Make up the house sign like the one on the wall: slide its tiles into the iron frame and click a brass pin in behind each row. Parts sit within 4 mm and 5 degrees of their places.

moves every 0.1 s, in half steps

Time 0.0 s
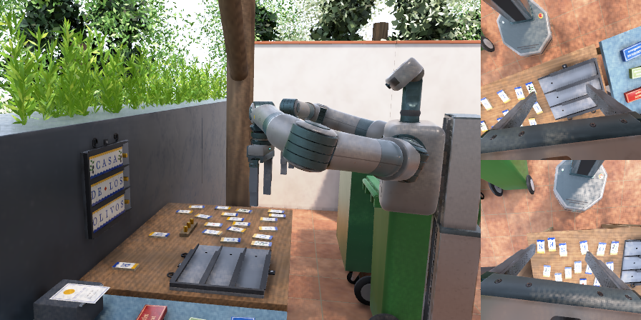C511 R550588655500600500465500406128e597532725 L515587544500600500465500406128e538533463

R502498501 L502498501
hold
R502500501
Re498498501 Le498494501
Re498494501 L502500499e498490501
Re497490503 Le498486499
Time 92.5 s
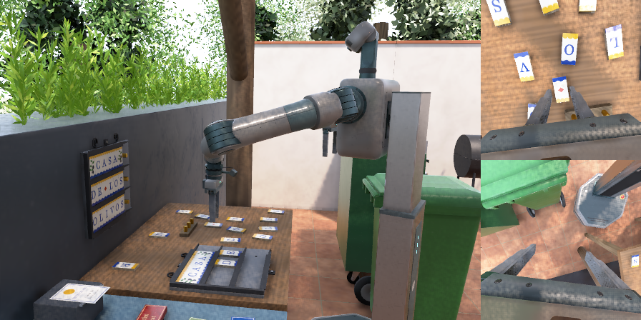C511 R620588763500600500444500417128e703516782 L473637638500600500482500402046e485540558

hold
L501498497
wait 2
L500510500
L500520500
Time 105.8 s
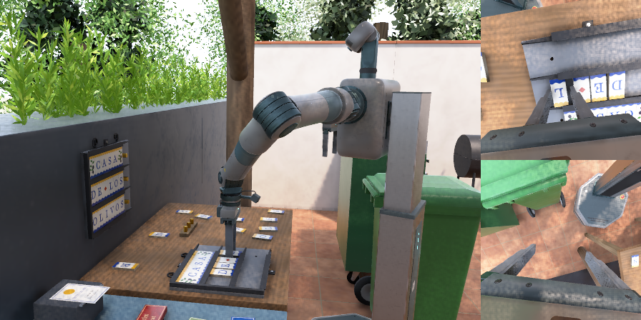C511 R620588762500600500444500417128e703516782 L492640560500600500485500401046e522519501

L493444524500502500500
L486438549498504501500
L475452584500506500500
L467476607500508500500
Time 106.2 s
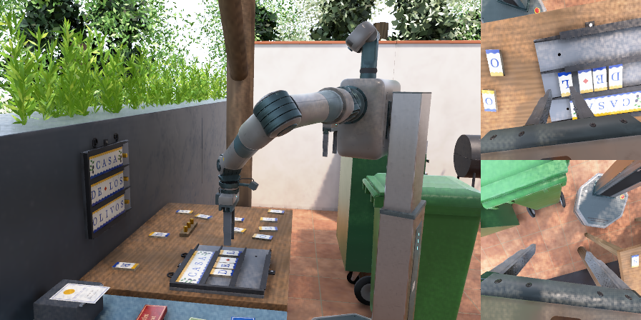C511 R620588762500600500444500417128e703516782 L489630567500600500483500401046e521518502

L463492620500510500500
L463498625500510500500e415548583
L463498625500510500500e416542592
L463498625500510500500e418536597
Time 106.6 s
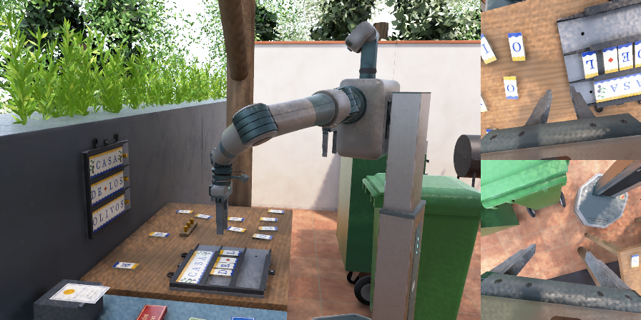C511 R620588762500600500444500417128e703516782 L483630589500600500477500403046e507527516

L463498625501508502500
L463498625501508502500
L463498625501510502500
L463498625500510500500
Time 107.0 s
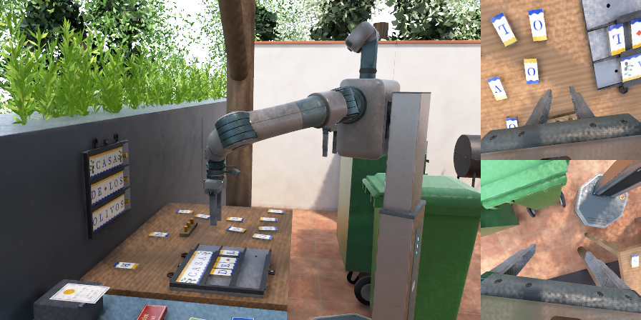C511 R620588762500600500444500417128e703516782 L477630609500600500473500404046e494533534

L463498625500510500500
L463498625501510502500
L462498623501510502500e458516619
L462498623501510502500
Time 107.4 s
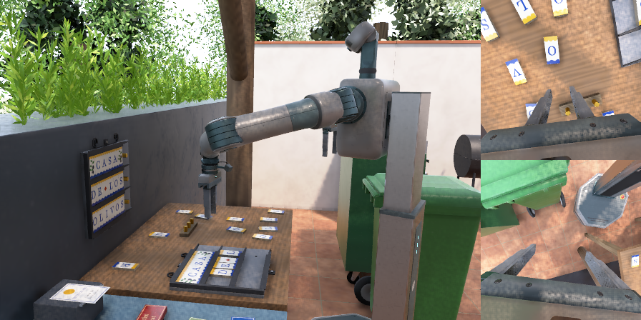C511 R620588763500600500444500417128e703516782 L469630634500600500466500406046e486538554

L462498623501510502500
L464500622501508502500
L468514609501508502500
L473530588501506502500
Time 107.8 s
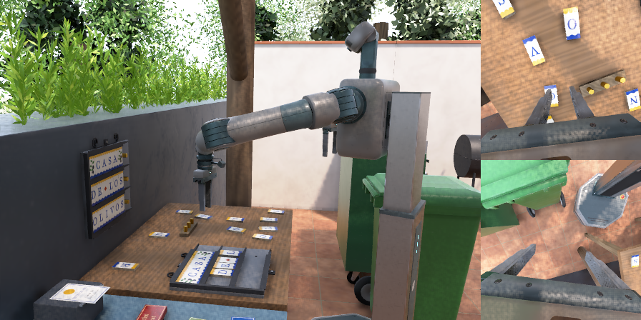C511 R620588763500600500444500417128e703516782 L462630655500600500461500408046e481540575

L482536558501506502500
L489532534
L496520514
hold
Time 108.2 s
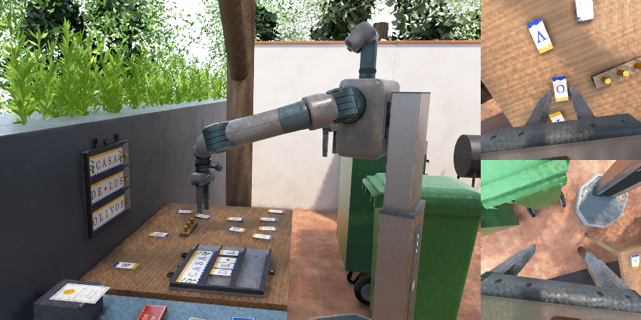C511 R620588763500600500444500417128e703516782 L460636664500600500459500409046e481544585

hold
hold
hold
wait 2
L500498496
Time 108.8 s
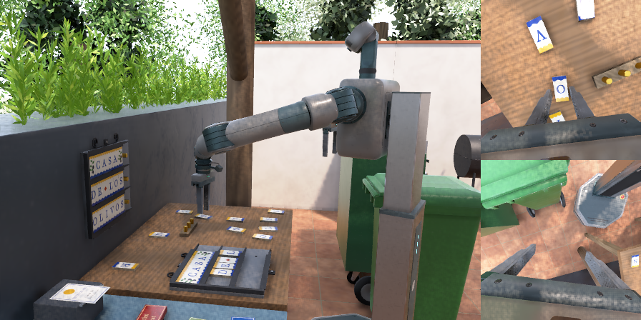C511 R620588763500600500444500417128e703516782 L460637664500600500459500409046e481545585

hold
hold
hold
L502510499500502500500
L504520498500504500500e501506511
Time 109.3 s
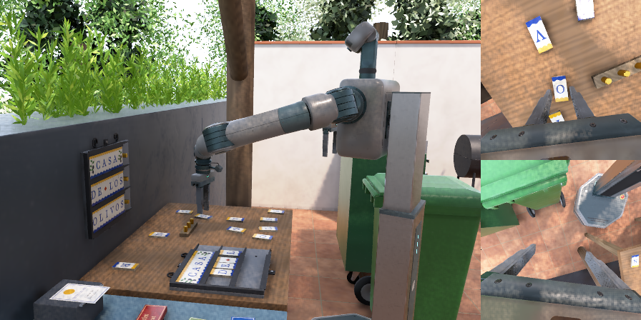C511 R620588763500600500444500417128e703516782 L459637664500600500458500409046e481545585

L506528499
L504528498
L501522497
L501516497
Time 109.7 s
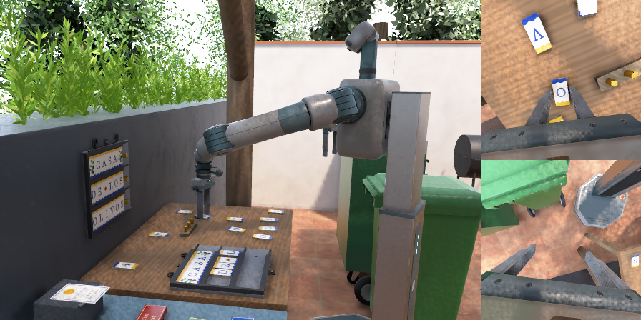C511 R620588763500600500444500417128e703516782 L460642663500600500457500410046e482547586

hold
hold
hold
L501498497502500499460
